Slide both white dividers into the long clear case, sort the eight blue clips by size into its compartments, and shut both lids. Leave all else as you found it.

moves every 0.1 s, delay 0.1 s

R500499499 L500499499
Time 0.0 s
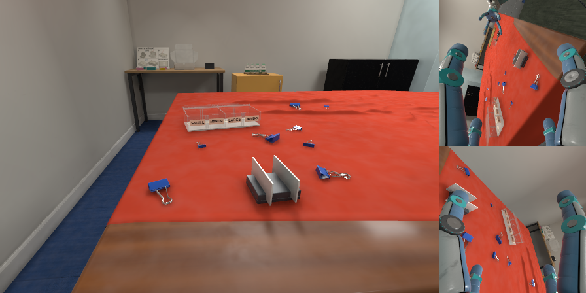C523 R576505315415511551546469583126t500427623i572500623m500572623r428500623e624535225 L434508300597523511503534406126t500573623i573500623m500427623r427500623e358471229 E489523

L500498500
L501497503502499500500
L502495507504497499500
L503493511506495499500
L504490516508493499500
L505487521510491498500e501500504
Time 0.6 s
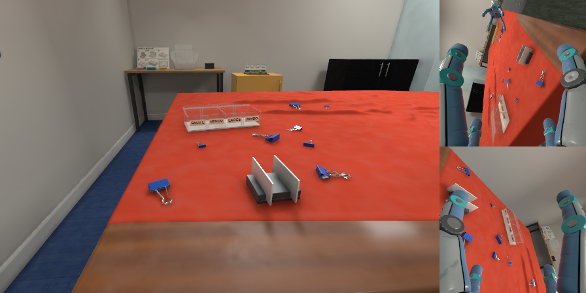C523 R576505315415511551546469583126t500427623i572500623m500572623r428500623e624535225 L434506303596521517507539408126t500573623i573500623m500427623r427500623e358471230 E489523

L504485524512489498500e501500503
L503484527513487500500e501502503
L501483530514485501500e501501504
L499482532514483501500e501502504
L497482533514481503500e502502506
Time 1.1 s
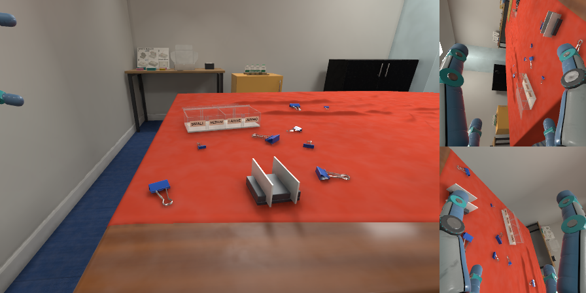C523 R576505315415511551546469583126t500427623i572500623m500572623r428500623e624535225 L436499318590514541527558423126t500573623i573500623m500427623r427500623e359472232 E489523

L494483532512480505500e502500506
L491486531510480508500e502501506
L488489529508479510500e502502506
R500499500 L486493525506479512500
L485497520502481514500
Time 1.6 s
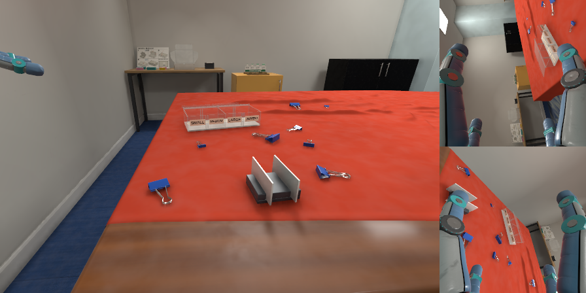C523 R576505315415511551546469583126t500427623i572500623m500572623r428500623e624535225 L431491337567511574542576451126t500573623i573500623m500427623r427500623e360472235 E489523

L484502516499482516500e503503507
L485506511496483518500e502506506
L486512504492486520500e502505506
L486513498489489521500e503503507
L488515492487492521500e502502505
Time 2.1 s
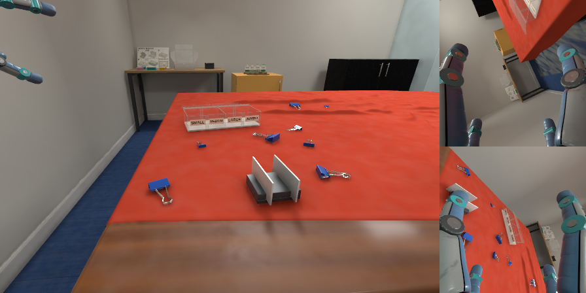C523 R576505315415511551546469583126t500427623i572500623m500572623r428500623e624535225 L422494345534531589529586459126t500573623i573500623m500427623r427500623e361474239 E489523

L490517486484495521500e504502508
L492518481483499521500e503502506
L495517477482502521500e503503507
L495514474481504520500e504501508
L496512472481506518500e503501506
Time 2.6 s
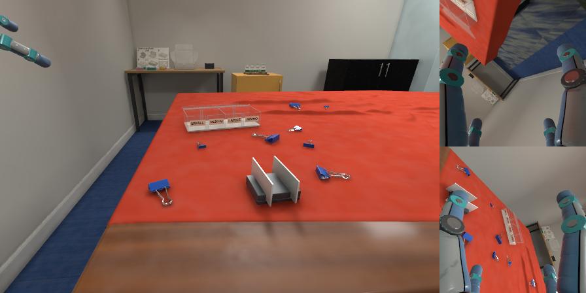C523 R576505315415511551546469583126t500427623i572500623m500572623r428500623e624535225 L417505337510564576498577436126t500573623i573500623m500427623r427500623e363475242 E489523

L496509472482507516500e503501505
L497509472482508514500e503501506
L498506474484509513500e503501506
L498503476486509511500e503501505
L497501478488508509500e502501503
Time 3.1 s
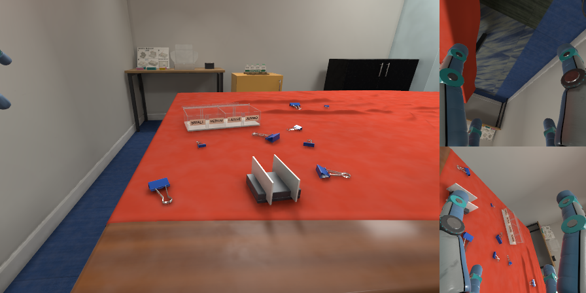C523 R576505315415511551546469583126t500427623i572500623m500572623r428500623e624535225 L415511321496586550467547418126t500573623i573500623m500427623r427500623e364475245 E489523

L498501481489507507500e502501503
L499500486491506506500e502501504
L499499491495504504500
L499499494497502502500
hold
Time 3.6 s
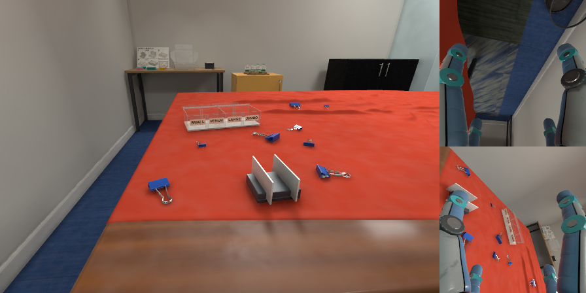C523 R576505315415511551546469583126t500427623i572500623m500572623r428500623e624535226 L413512311490593535452526416126t500573623i573500623m500427623r427500623e365475246 E489523

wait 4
L500498499
hold
hold
hold
R494500501502498497500
R486501502504495493500
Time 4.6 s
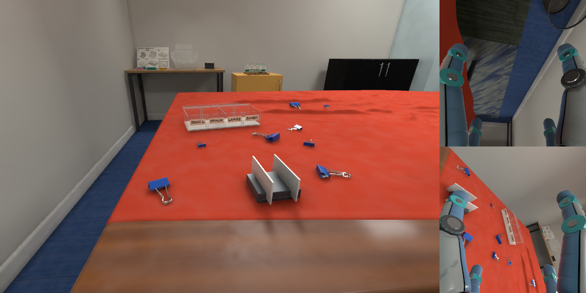C523 R576505315415511551545468583126t500427623i572500623m500572623r428500623e624535226 L413511311490593534452525416126t500573623i573500623m500427623r427500623e365475246 E489523

R478502505507491488500 L500498500
R472504506509489485500
R466506507510488483500
R461506507510487482500
R458505507511487481500
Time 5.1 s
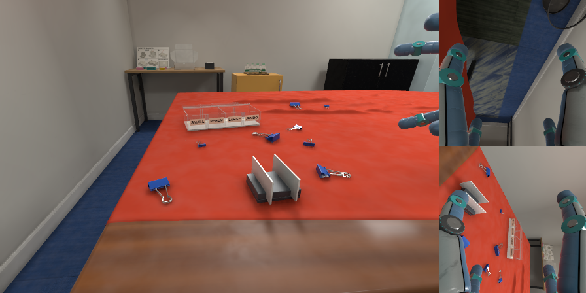C523 R560508318411527537518447583126t500427623i572500623m500572623r428500623e627532238 L413511311490593534452525416126t500573623i573500623m500427623r427500623e365475246 E489523

R457505506511487481500
R456505503511486481500
R454505500511486481500e487484550
R453505497511487481500e481485550
R453505493511487481500e476484550
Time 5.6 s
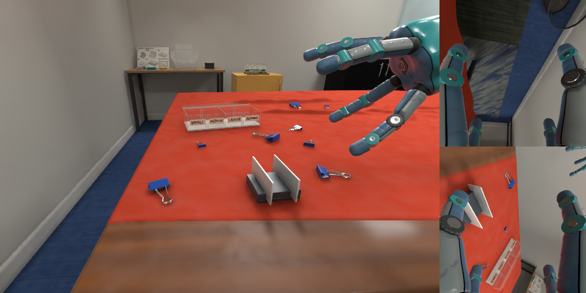C523 R535512320418552522475432569126t500427623i572500623m500572623r428500623e625524265 L413511311490593534452525416126t500573623i573500623m500427623r427500623e365475246 E489523

R454506489510487481500e471484549
R456505486510486481500e465484546
R458505484511486481500
R460505484511487481500
R459506489511487481500
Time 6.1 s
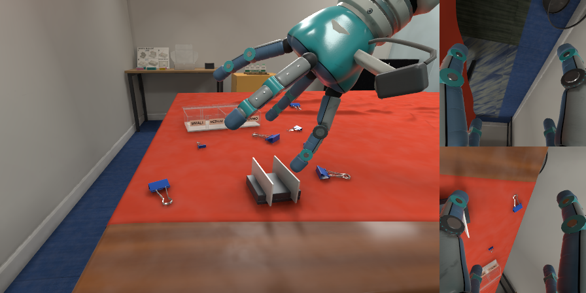C523 R511517313437576517436437543126t500427623i572500623m500572623r428500623e607515291 L413512311490593534452525416126t500573623i573500623m500427623r427500623e365475246 E489523

R458506495511486481500
R457505497511486481500
R458505498510487482500
R461505498510488483500
R466504498509489485500
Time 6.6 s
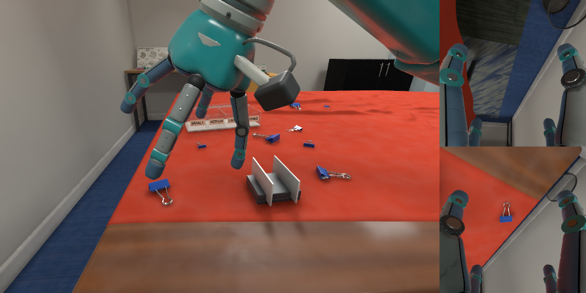C523 R488521311462590520410459512126t500427623i572500623m500572623r428500623e577503307 L413512311490593534452525416126t500573623i573500623m500427623r427500623e365475246 E489523

R475502498506492490500
R484501498504495493500
R490500498503497496500
R493499499502498498500
hold
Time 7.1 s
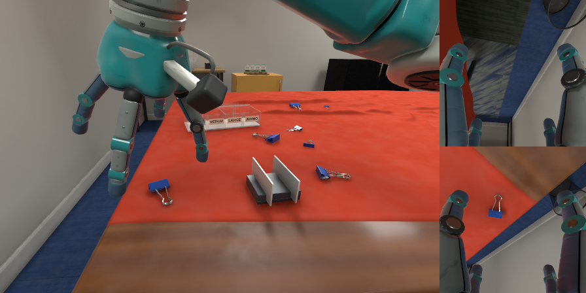C523 R477523310474593525403474498126t500427623i572500623m500572623r428500623e559495310 L413512311490593534452525416126t500573623i573500623m500427623r427500623e365475246 E489523

R500499499
R500499499500500500500
hold
hold
B500500496
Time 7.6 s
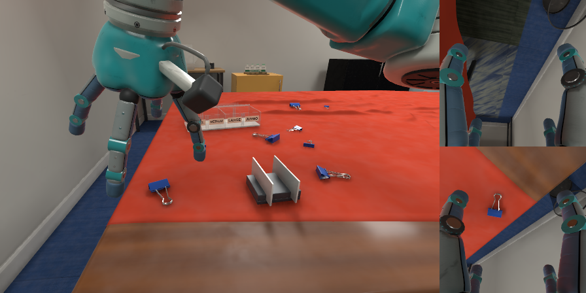C523 R477523310475593526403475497126t500427623i572500623m500572623r428500623e558495310 L413512311490593534452525416126t500573623i573500623m500427623r427500623e365475246 E489523

B500500490
B500500482
B500499474
R501499499 L501499499 B500498467
L501499500 B500497461
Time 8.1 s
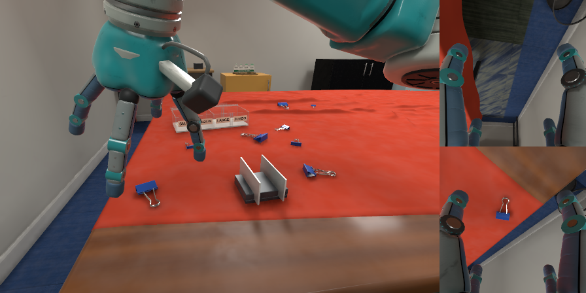C523 R477523310475593526403474497126t500427623i572500623m500572623r428500623e557495310 L413512311490593534452525416126t500573623i573500623m500427623r427500623e364475244 E489523

R501499500 L501499501 B500496456
B500494450
R501499500 B500493444
B500491440
L501499500 B500489436
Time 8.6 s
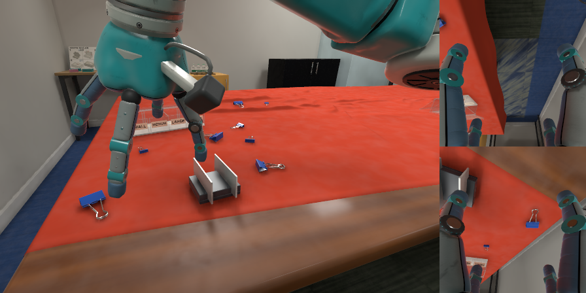C523 R477523310475593526403474497126t500427623i572500623m500572623r428500623e557495311 L413512311490593534452525416126t500573623i573500623m500427623r427500623e364475243 E489523

B500486432
B500484428
R501499500 B501482425
B502479422
B503477420
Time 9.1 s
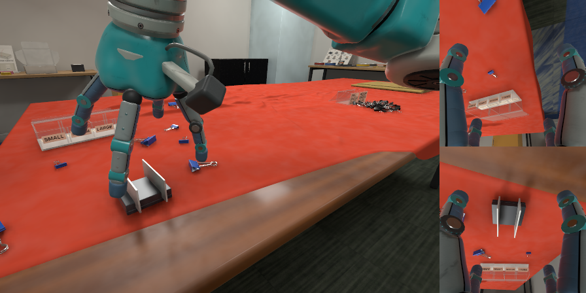C523 R477523311475593526403474497126t500427623i572500623m500572623r428500623e556495311 L414512311490593534452525416126t500573623i573500623m500427623r427500623e364476242 E489523

L501499500 B504474420
B504471425
B505468432
B504465434
B504462439
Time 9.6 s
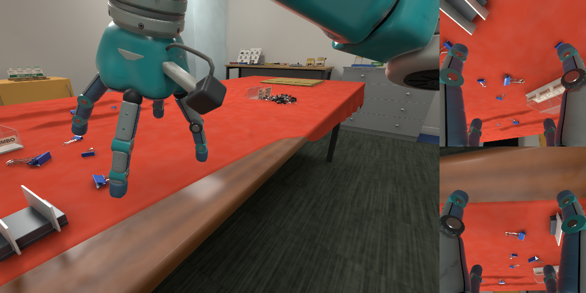C523 R477523311475593526403474497126t500427623i572500623m500572623r428500623e556495311 L414512311490593534452525416126t500573623i573500623m500427623r427500623e365476242 E489523

B504460440
B503457445
B503454450
B502452453
L500499500 B502449458
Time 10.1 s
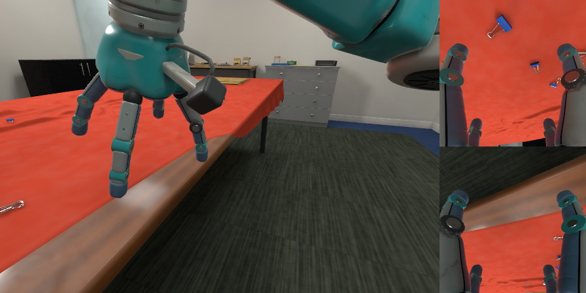C523 R477523311475593526403474497126t500427623i572500623m500572623r428500623e557495311 L414512311490593534452525416126t500573623i573500623m500427623r427500623e365476243 E489523

B501447461
B501445469
B500443476
B500441482
L499498498 B499439485
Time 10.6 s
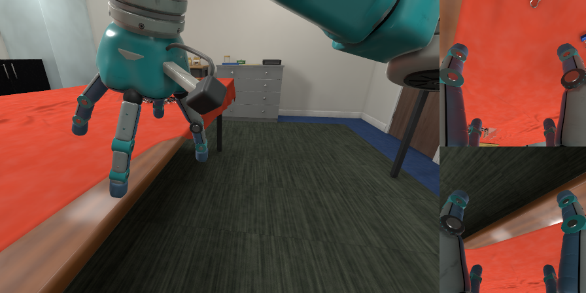C523 R477523311474593526403474497126t500427623i572500623m500572623r428500623e558495310 L414512311490593534452525416126t500573623i573500623m500427623r427500623e365476244 E489523

B499438494
B498437497
B497436502
hold
B501436502
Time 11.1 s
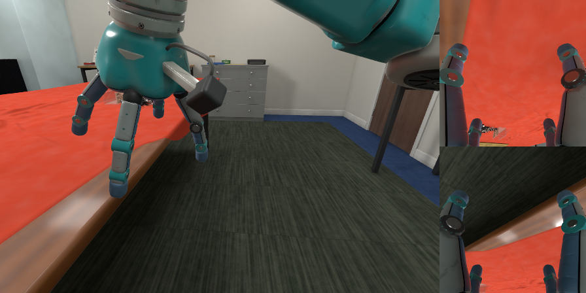C523 R477523310475593526403474497126t500427623i572500623m500572623r428500623e559495309 L414512311490593534452525416126t500573623i573500623m500427623r427500623e365475246 E489523

R500498499 B509436499
B519436511
B527437518
L499498497 B535438521
B542439522
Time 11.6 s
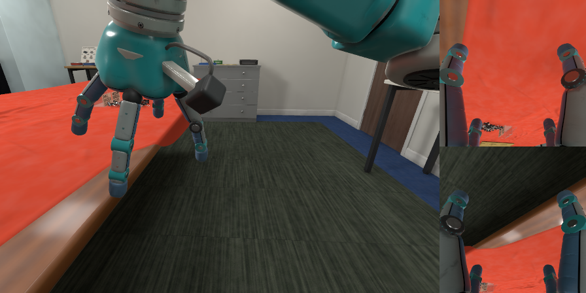C523 R477523311475593526403474497126t500427623i572500623m500572623r428500623e559495310 L414512311490593534452526416126t500573623i573500623m500427623r427500623e365475246 E489523

B548440522
B554441522
R500499499 B559442522
B563443522
B565444522
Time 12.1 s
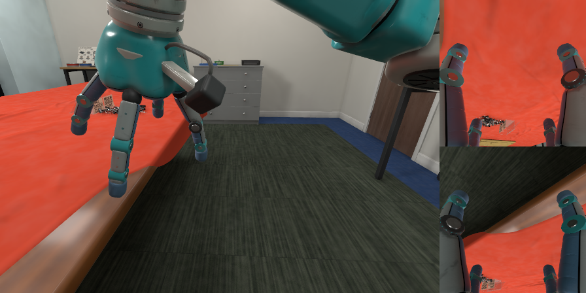C523 R477523310475593526403474497126t500427623i572500623m500572623r428500623e559495306 L414512311490593534452525416126t500573623i573500623m500427623r427500623e366475242 E489523

B565445522
B565446522
B564447522
B560448522
B556449522
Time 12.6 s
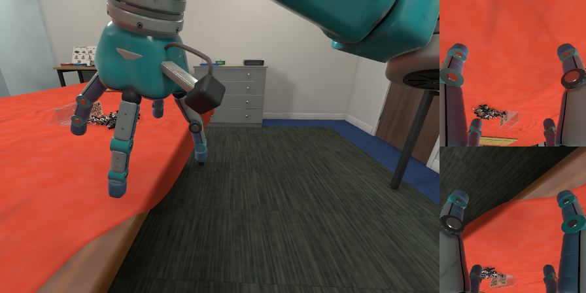C523 R477523310475593525403475497126t500427623i572500623m500572623r428500623e559495306 L414512311490593534452525416126t500573623i573500623m500427623r427500623e366475242 E489523

B551450523
R500498499 B544451523
B536451523
B528452523
L500498498 B520452523
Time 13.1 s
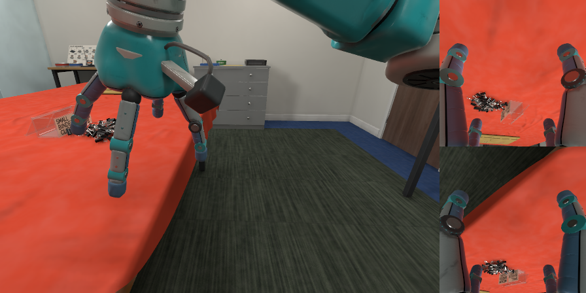C523 R477523310475593525403474497126t500427623i572500623m500572623r428500623e559495308 L414512311490593534452525416126t500573623i573500623m500427623r427500623e365475244 E489523

B510452523
B502452524
B498452526
B496453521
B495455509
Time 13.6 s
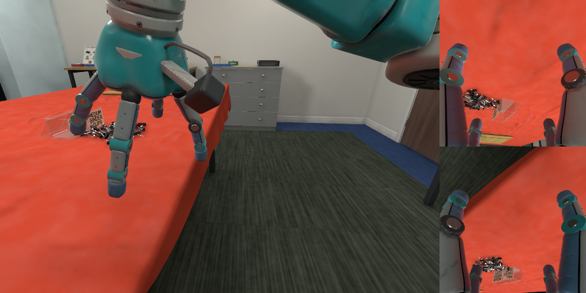C523 R477523310474593526403474497126t500427623i572500623m500572623r428500623e560495309 L413512311490593534452525416126t500573623i573500623m500427623r427500623e365475247 E489523

B495456510
B495456518
B495457520
B495459521
B496459531
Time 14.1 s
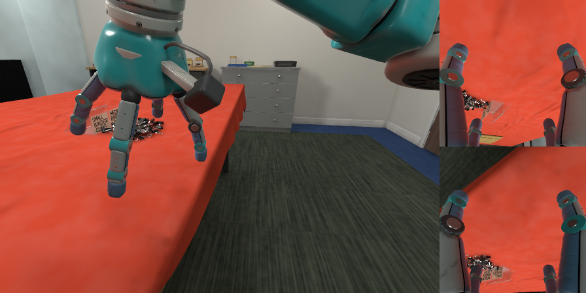C523 R477523310475593526403474497126t500427623i572500623m500572623r428500623e559495309 L413512311490593534452525416126t500573623i573500623m500427623r427500623e365475247 E489523

R499498498 B496460536
R499499499 B495462541
L500499499 B495464543
B496466540
B496468546
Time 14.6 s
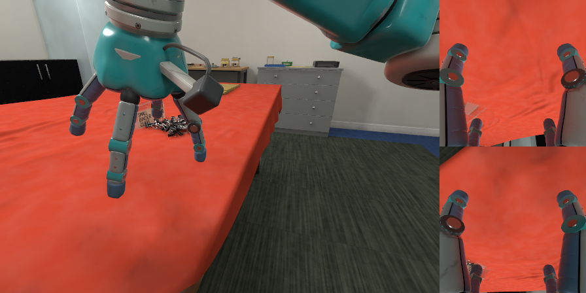C523 R477523311475593526403475497126t500427623i572500623m500572623r428500623e558495310 L413512311490593534451525416126t500573623i573500623m500427623r427500623e365475246 E489523

L499499500 B496469556
R499498498 B496472554
B497474556
R500499500 B498476563
L499499499 B498478569
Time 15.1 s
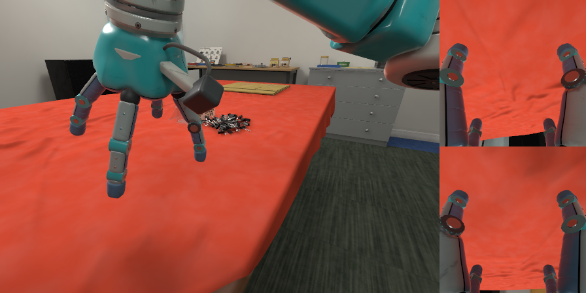C523 R477523310475593526403474497126t500427623i572500623m500572623r428500623e561495308 L413512311490593534452525416126t500573623i573500623m500427623r427500623e365475249 E489523

B498481570
B498484570
R500499500 L500499500 B499486574
R499499499500499500500 B500489577
B501492580
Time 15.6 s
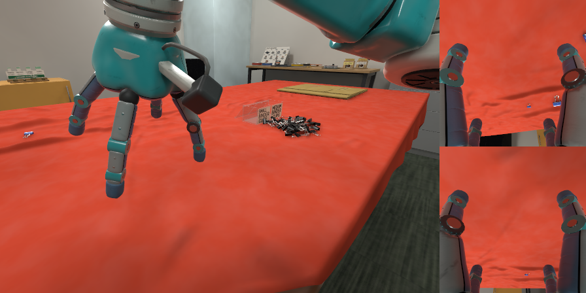C523 R477523310475593526403474497126t500427623i572500623m500572623r428500623e561495308 L413512311490593534452525416126t500573623i573500623m500427623r427500623e365475249 E489523

R500499500 B501494583
B502497584
L499499499 B502500583
R500499500 B502503584
B503506585
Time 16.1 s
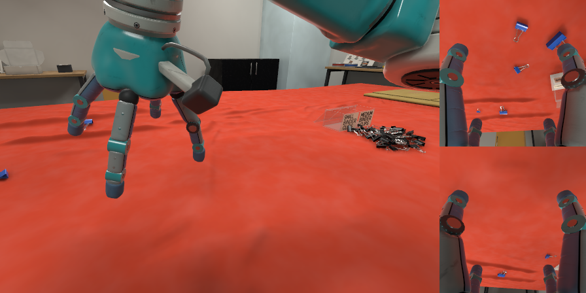C523 R477523310474593525403474496126t500427623i572500623m500572623r428500623e561495308 L413512310490593534452525416126t500573623i573500623m500427623r427500623e365475250 E489523

B503509584
B503511584
B502515582
B501518577
B501521576
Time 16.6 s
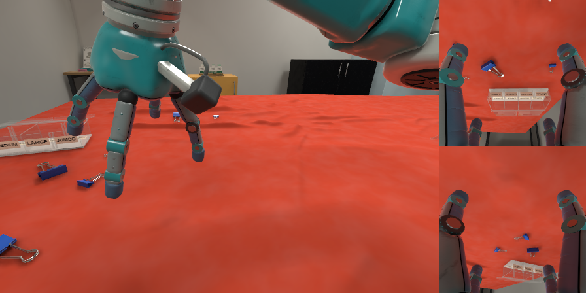C523 R476523310474593525403474496126t500427623i572500623m500572623r428500623e561495308 L413512310490593534452525416126t500573623i573500623m500427623r427500623e365475249 E489523

B501524577
B500527576
L500499500 B500530575
B502532583
R498498499 B504535584
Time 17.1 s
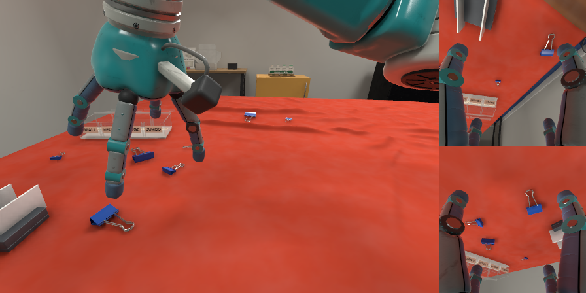C523 R476523310474593525403474496126t500427623i572500623m500572623r428500623e558495310 L413512311490593534452525416126t500573623i573500623m500427623r427500623e364475245 E489523

L498499500 B506538572
R501499500 B507541557
B506544551
B505546548
B505549544
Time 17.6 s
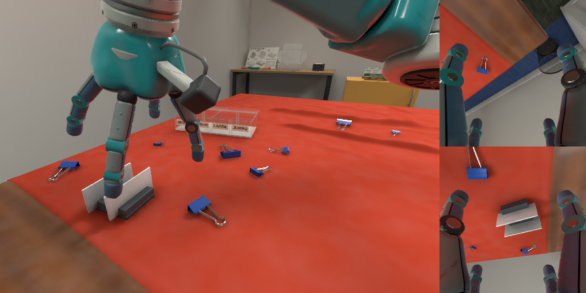C523 R476523310474593525403475496126t500427623i572500623m500572623r428500623e560495308 L412512311490593534452525416126t500573623i573500623m500427623r427500623e365475248 E489523

L501499500 B504551541
B504553539
B504555537
B503557534
B502559530
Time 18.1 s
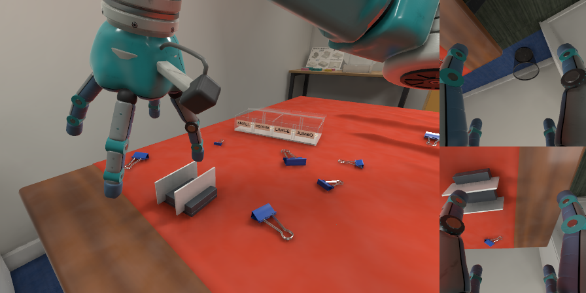C523 R476523310474593525403474496126t500427623i572500623m500572623r428500623e560495308 L413512311490593534452525416126t500573623i573500623m500427623r427500623e365475248 E489523

B502561525
R500499500500501500500 B502563521
L500499501 B501564519
B501566514
B501568511
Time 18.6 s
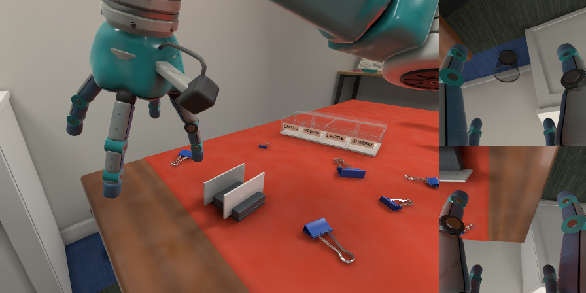C523 R476523310475593525403475497126t500427623i572500623m500572623r428500623e559495308 L413512311490593534452525416126t500573623i573500623m500427623r427500623e365475247 E489523

B500569507
B499570502
R502498499 B498571502
B498571507
B498571510
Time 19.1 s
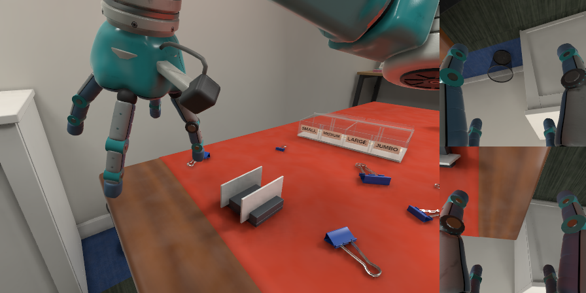C523 R476523310475593526403474497126t500427623i572500623m500572623r428500623e558495309 L413512311490593534451525416126t500573623i573500623m500427623r427500623e365475246 E489523

B498572499
hold
hold
hold
hold
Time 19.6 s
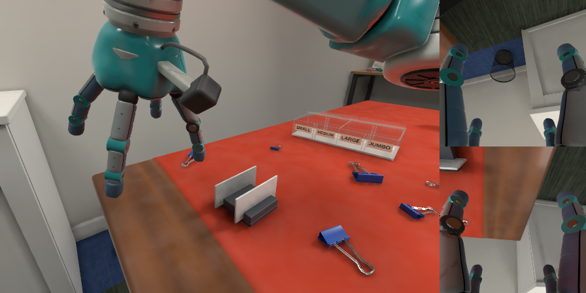C523 R476523310474593525403474497126t500427623i572500623m500572623r428500623e558495309 L413512311490593534451525416126t500573623i573500623m500427623r427500623e364475246 E489523

hold
hold
hold
hold
hold
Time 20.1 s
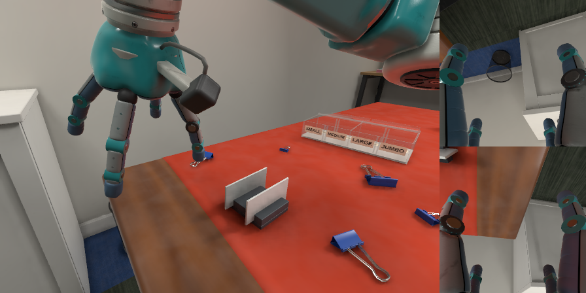C523 R477523310475593526403475497126t500427623i572500623m500572623r428500623e556495311 L413512311490593534451526416126t500573623i573500623m500427623r427500623e364475242 E489523

hold
B501500496 E495500
R503499500500501500500 L503498502500501500500 E473499
R509500504500502500500 L510499509500502500500 E441498
R499499500500501500500 L499499500500501500500 E412497
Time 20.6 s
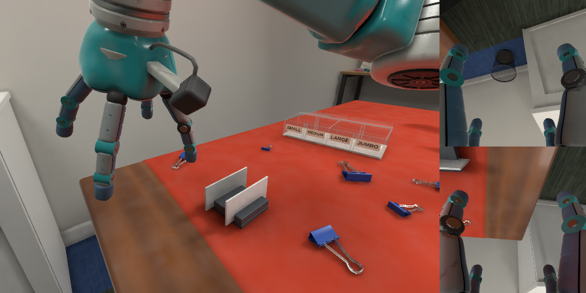C523 R472523309473593524404474492126t500427623i572500623m500572623r428500623e553494312 L408512306488594533456525414126t500573623i573500623m500427623r427500623e363475237 E486523

R493496493501499500500 L494497490501499500500 E398496
R497499498500499500500 L498498495 E404496
R498500500 L498500499 E431497
hold
L501498498
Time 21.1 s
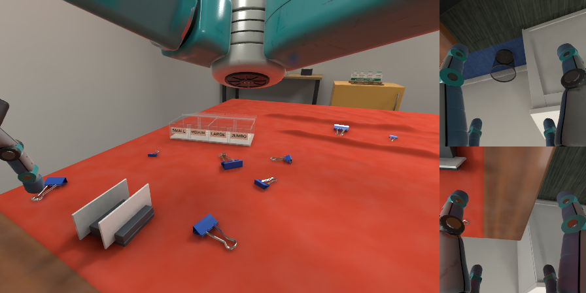C522 R436524285465593509418474448126t500427623i572500623m500572623r428500623e507495327 L382512253474593524501526403126t500573623i573500623m500427623r427500623e375476171 E458522

hold
hold
hold
hold
R501499500500499500500t500501500i499500500m500499500r501500500
